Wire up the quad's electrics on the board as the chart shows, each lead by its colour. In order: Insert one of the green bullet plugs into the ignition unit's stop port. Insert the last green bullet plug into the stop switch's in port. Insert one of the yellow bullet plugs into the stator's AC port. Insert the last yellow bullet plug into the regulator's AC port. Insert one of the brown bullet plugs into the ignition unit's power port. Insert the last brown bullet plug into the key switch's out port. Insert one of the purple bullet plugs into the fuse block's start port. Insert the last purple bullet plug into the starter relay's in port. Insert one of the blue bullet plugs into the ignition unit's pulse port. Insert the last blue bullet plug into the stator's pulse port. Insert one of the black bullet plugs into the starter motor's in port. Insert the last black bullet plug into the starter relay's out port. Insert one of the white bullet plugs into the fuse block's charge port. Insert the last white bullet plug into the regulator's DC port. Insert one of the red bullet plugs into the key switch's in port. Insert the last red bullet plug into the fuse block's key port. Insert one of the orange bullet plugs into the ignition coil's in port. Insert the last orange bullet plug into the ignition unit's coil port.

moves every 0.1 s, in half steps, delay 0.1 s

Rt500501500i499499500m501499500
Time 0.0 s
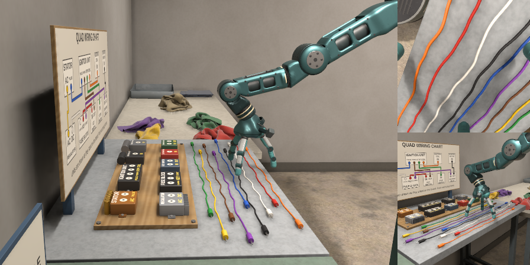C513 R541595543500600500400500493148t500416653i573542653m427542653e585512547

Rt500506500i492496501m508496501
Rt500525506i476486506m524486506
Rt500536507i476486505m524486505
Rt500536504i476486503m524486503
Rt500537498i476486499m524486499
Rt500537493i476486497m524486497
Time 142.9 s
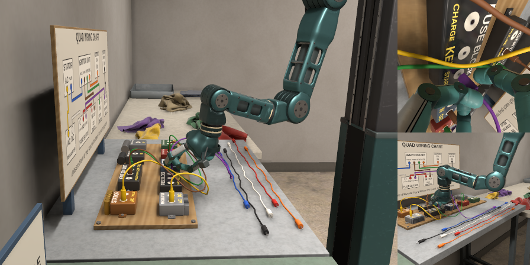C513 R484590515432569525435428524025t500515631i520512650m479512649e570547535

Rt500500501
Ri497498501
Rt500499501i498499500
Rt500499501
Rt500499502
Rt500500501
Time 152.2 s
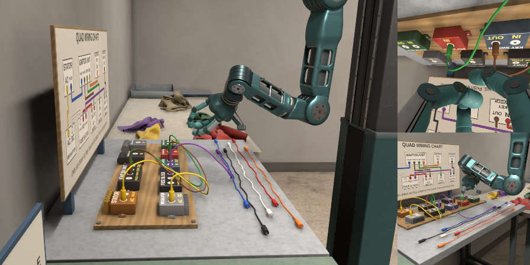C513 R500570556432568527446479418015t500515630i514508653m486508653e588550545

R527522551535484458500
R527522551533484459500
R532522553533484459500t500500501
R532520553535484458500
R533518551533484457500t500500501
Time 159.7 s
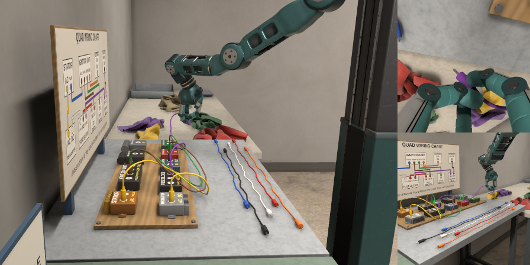C513 R490580639490594532403483520011t500515630i511507651m489506651e533513585

R445462484461490540500
R451462481464484543500
R461466474470478543500
R468468467474476545500
R478472457480472545500
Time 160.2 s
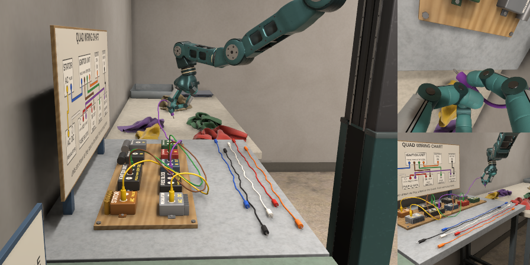C513 R476570633454589498412455517011t500515630i511507651m489506651e536510593

R487472452487470546500
R498476443491466545500
R507480435494464545500
R515488427497464542500
R522498420502462540500
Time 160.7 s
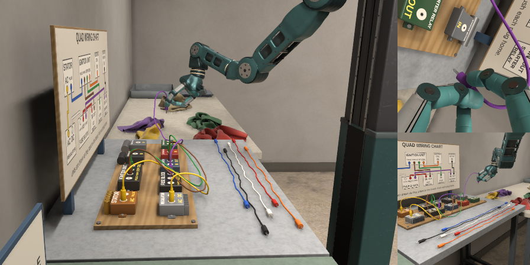C513 R473563620429566475432427502011t500515630i511507651m489506651e548525589

R524526416508462528500
R521556418514464514500
R509576441518474493500
R499582470519488476500
R492570489516496473500
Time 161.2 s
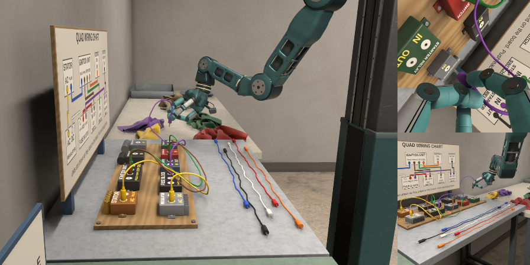C513 R478574599431558457447419475011t500515630i511507651m489506651e558537576

R493552496513498479500
R497528500507500487500
R500510500503500494500
hold
hold
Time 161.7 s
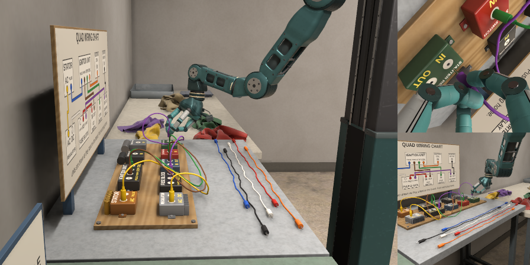C513 R477584598440570461437429469011t500515630i511507651m489506651e553536575

hold
R499504501
R501510501499500501500
R501512501
R501512499
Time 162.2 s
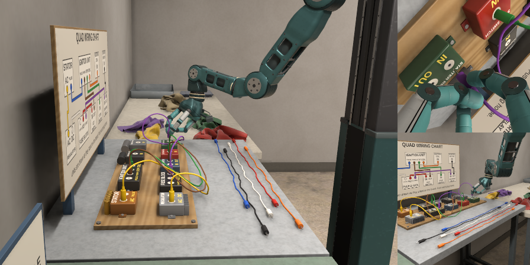C513 R477585598440569461438428469011t500515630i511507651m489506651e553536575

R499510499
R499510499
R500510500
R500510500
R500510500
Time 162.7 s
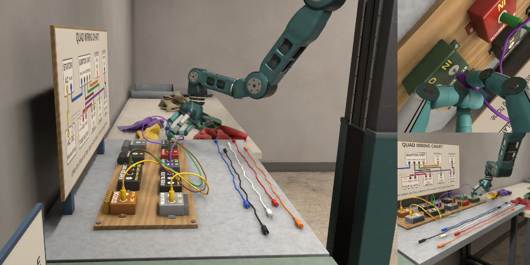C513 R477588598440569460438428469011t500515630i511507651m489506651e553536575

R501512499
hold
hold
hold
R500504500
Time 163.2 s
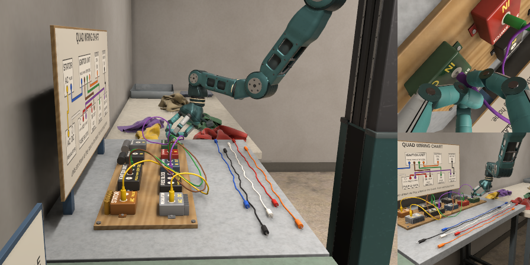C513 R477589598439569460438428469011t500515630i511507651m489506651e553536575

hold
hold
Ri488493492m512493492
Ri509505499m491505499
Rt500499501i510506498m490506498
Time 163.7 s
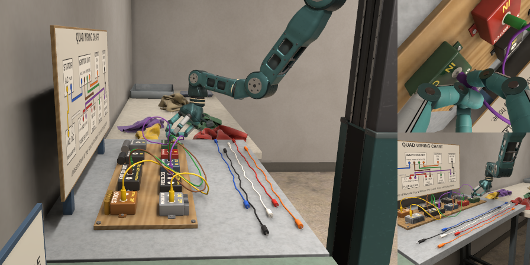C513 R477589598439569460438428469011t500515630i512507651m488507651e553536575

Ri510506498m490506498
Rt500499501i504502501m496502501
Rt500500501i498499503m502499503
Rt500500502i495497503m505497503
Rm505497502
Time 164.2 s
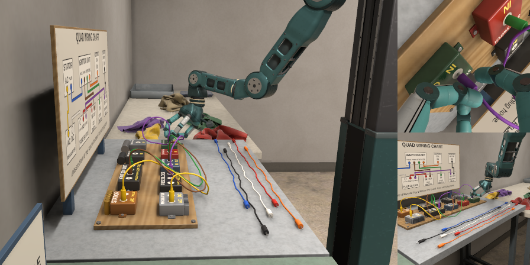C513 R477590598440569460438428469023t500514632i520512651m480511651e553536575

Rt500499502
Rt500500501i498499500
Rt500501498
Rt500501496
hold
R500498500
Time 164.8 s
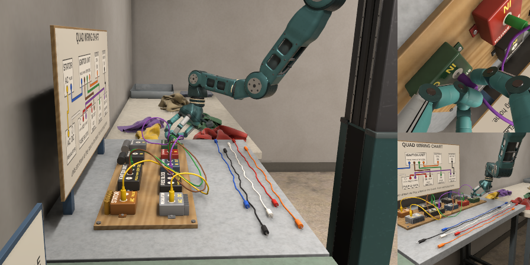C513 R477590598440569460438428469017t500515630i516509652m484509652e553536575

R499490499501500501500
R497480497503500503500
R496480496504500504500
R496482496504500504500
R496488496504500504500t500500501
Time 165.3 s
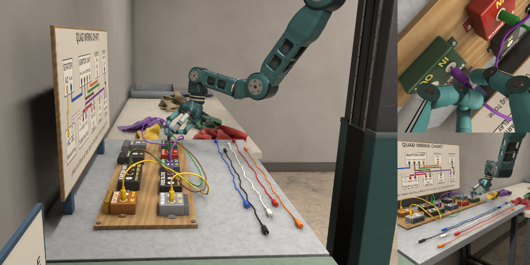C513 R477586598438569462439427468017t500515630i516509652m484509652e554537574

R497494497504500504500
Rt500500501
Rt500500501
Rt500499502
Rt500499502
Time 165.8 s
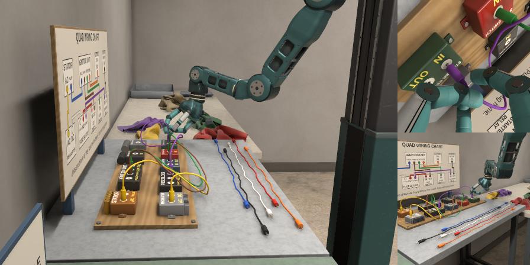C513 R476585597436568464441427466017t500515631i516509652m484509652e555538573

R500500500t500499502
hold
Rt500500498
Ri488493498m512493498
Ri483490492m517490492
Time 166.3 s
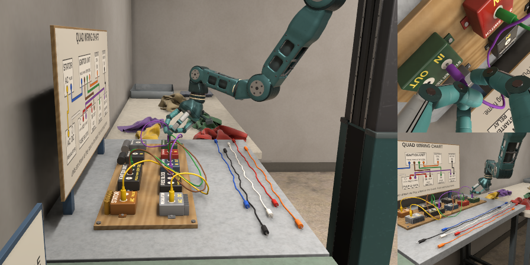C513 R476585597436568464441427466016t500514631i515509652m485509652e555538573

Ri485491492m515491492
Ri484491488m518489486
Ri481489486m519489486
Ri481489486
hold
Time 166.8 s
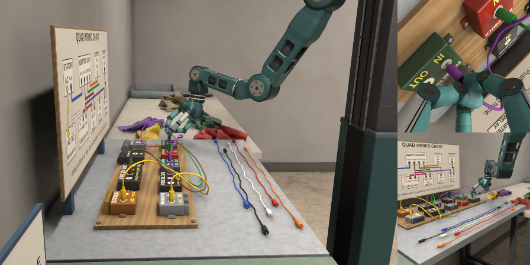C513 R476585597436568464441427466005t500515630i508504650m492505650e555538573

Rt500500501
hold
hold
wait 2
R497504500
R496508499
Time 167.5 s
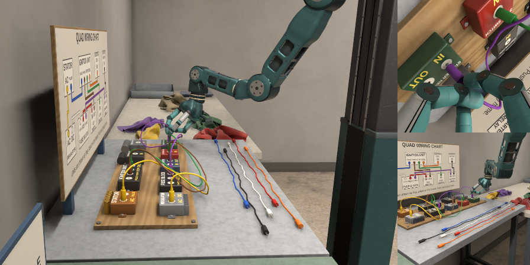C513 R476585597436568464441427466006t500515630i508504650m492505650e555538573

R497514497
R499520499
R499526499
R500532497
R501536499
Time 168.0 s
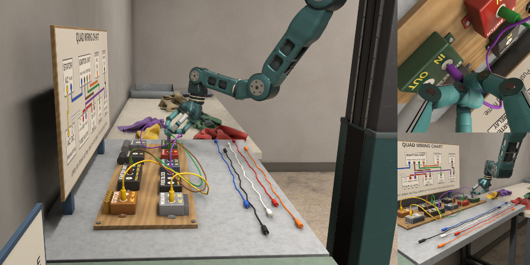C513 R475586597435567464442426466006t500515630i508505649m492505650e554537573

R501540499
R500530500
R503524500500502494500t500498502
R503508500
R503492500
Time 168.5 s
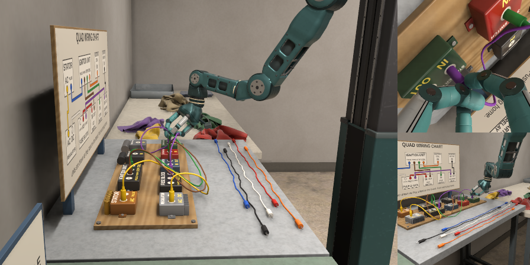C513 R475588597435567464443426466006t500517628i508505649m493504649e554537573

R501490499
Rt500498503
hold
hold
hold
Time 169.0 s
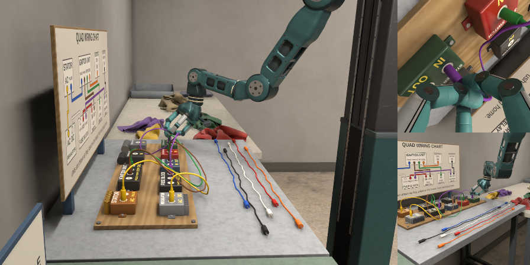C513 R475587597437568464441427466002t500515631i506503649m494503649e554538572

hold
Rt500500502i488493492m512493492
Rt500501499i512507501m488507501
Rt500501498i510506499m490506499
Ri510506499m490506499
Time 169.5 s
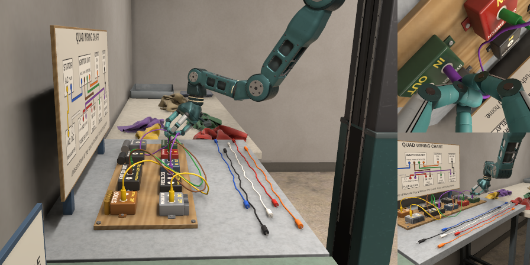C513 R475587597437568464441427466004t500514632i507504649m493504649e555538572

Ri506503501m494503501
Ri501500503m499500503
Ri498499503m502499503
Ri497498503m503498503
Rt500500501
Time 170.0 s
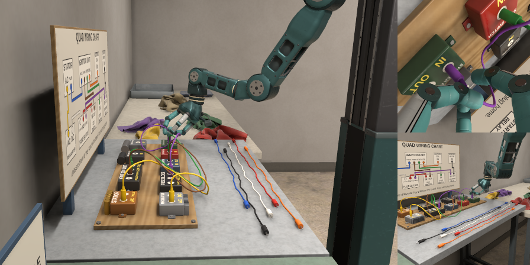C513 R475587597437568464440427466018t500515630i516509651m484509651e555538573

hold
hold
Rt500499502
hold
Rt500499502
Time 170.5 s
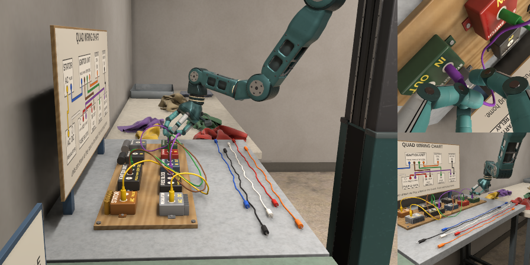C513 R475587597437568464441427466015t500515631i514508653m486508653e555538573

Rt500499502
Rt500499502
R501498501t500499501
R514486509t500500498
R532468519497500503500
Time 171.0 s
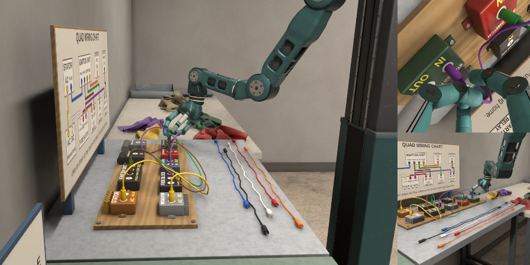C513 R475586597437568464441427466014t500514633i514508653m486508653e555538573

R555444531494500511500t500501498
R570428541491498520500t500500499
R578432549495494524500t500500499
R578450552504488524500
R559482543522482509500
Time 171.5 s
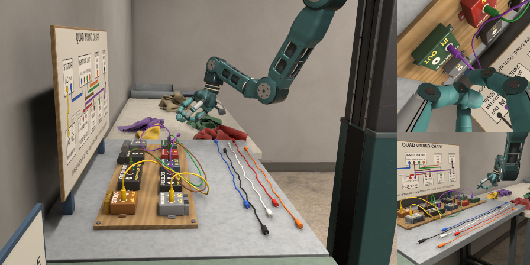C513 R489572606430559461450419468015t500515630i514508653m486508653e564541575

R532510530538482488500
R515526521547482477500t500500501
R512528519550484474500
R514526517549484472500t500500502
R517524517549484472500
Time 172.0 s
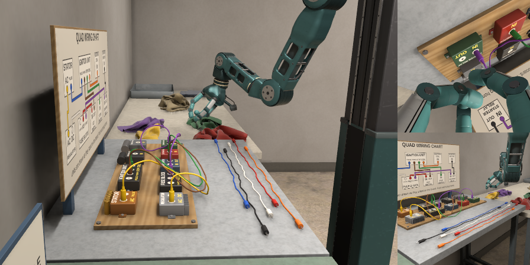C513 R499574614441575471452438438015t500515631i514508653m486508653e566542573

R518524519549482472500t500500502
R520522517547482474500t500499502
R520520517547482474500
R521518516549484472500
R522516514549484472500t500501497
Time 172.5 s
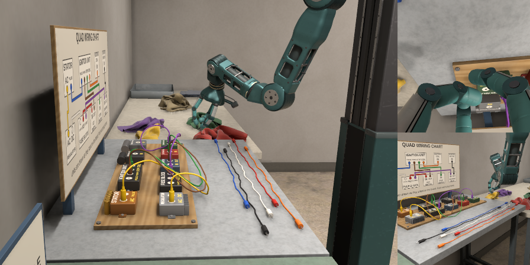C513 R505581620464593500454483413014t500514634i514508653m486508653e567545565

R525514515547482474500
R527512516546482472500t500501497
R528510515547482471500
R528508515547480471500
R529508516546480472500
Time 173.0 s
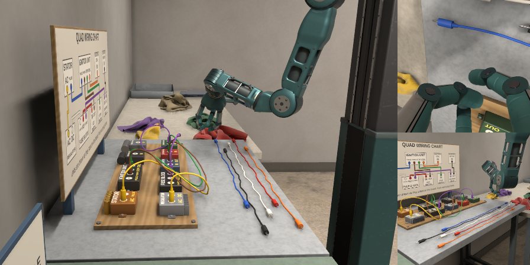C513 R512584625485592536471531409015t500515630i514508653m486508653e572548556

R531508515543480472500
R529510513540482472500
R524522510534484478500t500500501
R518534507526488483500
R513530504516492490500t500499501
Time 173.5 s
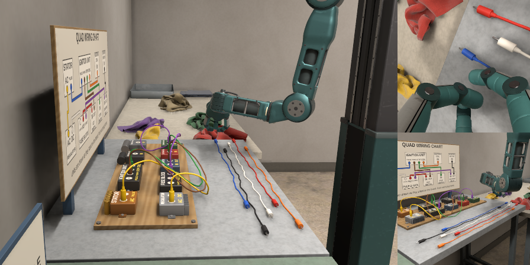C513 R519586629497575566497566425015t500515630i514508653m486508653e581550550

Rt500499502
hold
hold
R500512523499498501500t500500502
R499524542500494500500t500500501
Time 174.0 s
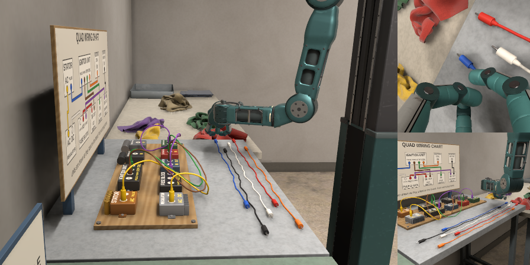C513 R521590630497570571503571430014t500514633i514508653m486508653e582550550

R499536551500494500500t500501498
R499538545500494500500t500501497
R500534531t500501497
R500526514
R500520503t500500499
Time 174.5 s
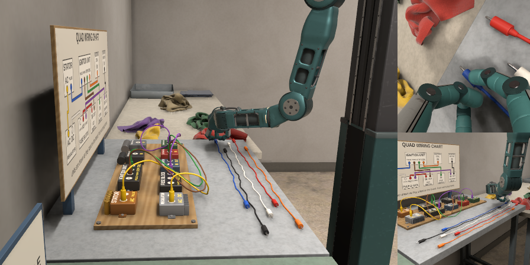C513 R521598641494571571506571430015t500515631i514508653m486508653e578549554

R500514500
R500508500
hold
Rt500500501
hold
Rt500499501i490495497m509495499
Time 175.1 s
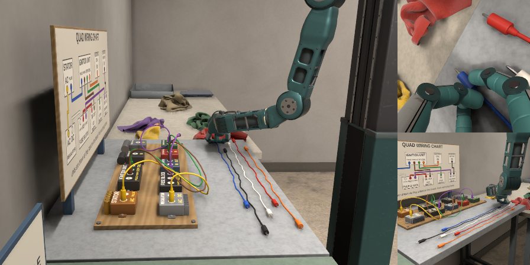C513 R521601641494570571506571430015t500515631i514508653m486508652e577549555

Rt500499501i481489487m520489487
Rt500499502i482490488m518490487
Rm517491488
Rt500500502i484491490m516491489
hold
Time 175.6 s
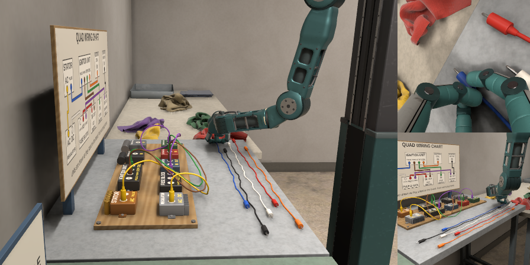C513 R521601641494571571506571430010t500514633i511506651m488507651e577549555

Rt500501498m517491490
hold
hold
hold
R500476492
R499452482499500504500
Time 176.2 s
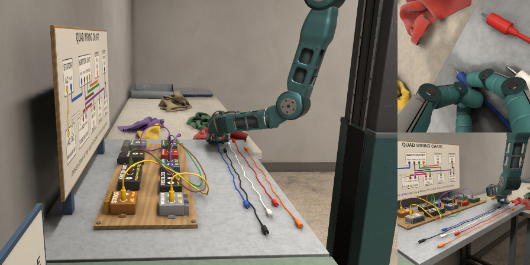C513 R521601641494571571506571430011t500515631i511506651m488507651e577549555

R493434467497500520500
R488434459494500534500
R482450456494500545500
R478468463492502552500
R475480466491502556500
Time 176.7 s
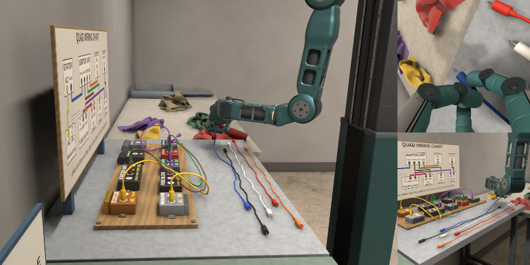C513 R519588634482571568494569427011t500515631i511506651m488507651e586550549

R472480466489500555500
R474478461489500555500
R474474459486500555500
R472468457484502555500
R470464454482502553500
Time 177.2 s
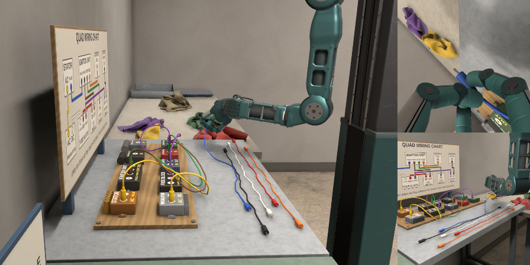C513 R510581623447558562461548421011t500515631i511506651m488507651e593550545

R464460451478502552500
R458460446474500551500
R449460441471502548500
R442464434467502546500
R433470425461502540500
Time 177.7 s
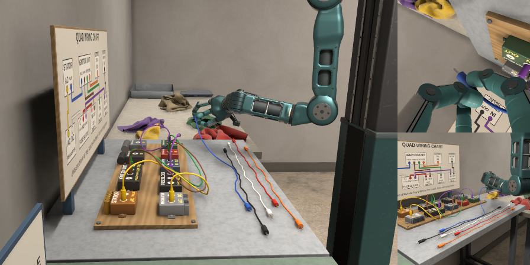C513 R500571609425540553445508417010t500515631i511506651m489506651e596550544

R428478417456502535500
R424482410451504528500
R422484403449504522500
R424484396447502518500
R430484390446500513500
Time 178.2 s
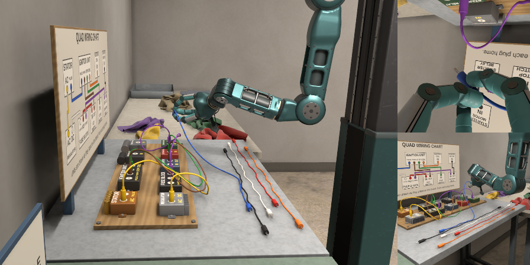C513 R481564587416534542446459426010t500515631i511506651m489506651e585550546

R435486384446500510500
R442490380446498508500
R452494376448498506500
R461500374450500503500
R469502371453500501500
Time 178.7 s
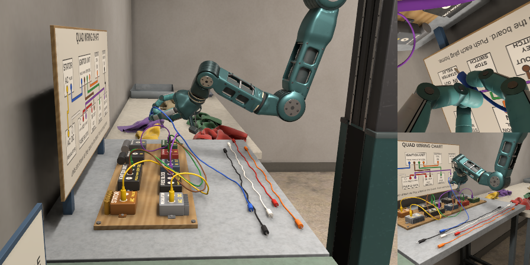C513 R465561556412542525452425455010t500515631i511506651m489506651e568547542

R475502368456500498500
R479500367458500494500
R482504370461500488500
R485522378464502480500
R488546392468502475500
